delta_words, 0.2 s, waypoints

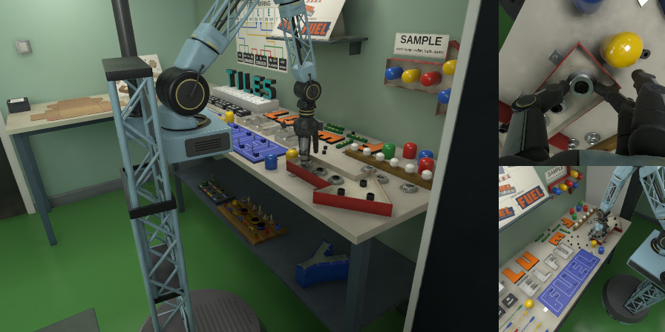R 206 568 1305, 0 100 0, 29 0 96, 42, tips 0 -34 176, 30 96 176, 0 32 178, -30 97 176. Camera 630, -2 42 91, 100 4 0

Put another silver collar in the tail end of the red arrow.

R down 10 away 1 tipaway 0 close 15t500507498i500500500m500488496r500500500
